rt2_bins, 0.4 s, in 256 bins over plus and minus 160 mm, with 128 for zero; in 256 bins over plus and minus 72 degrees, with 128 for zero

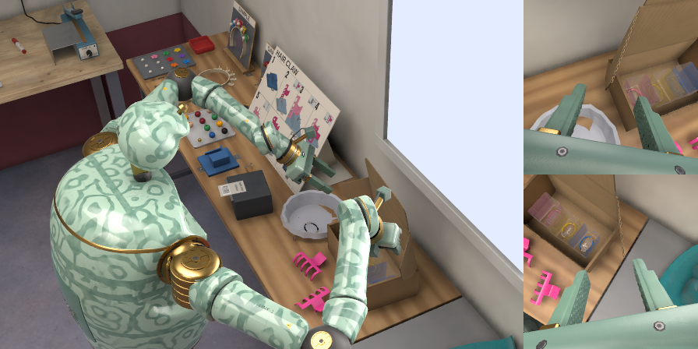R 499 -312 269, 49 17 -86, 58 -80 16, 50. L 581 22 193, 58 -48 -66, -67 -75 -4, 56. Base. Camera -261 -1221 1479, 35 68 -64, 85 -51 -8

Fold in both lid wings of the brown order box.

0 155 121 87 145 129 113 128 150 125 130 130 135 119 127 128 128 128
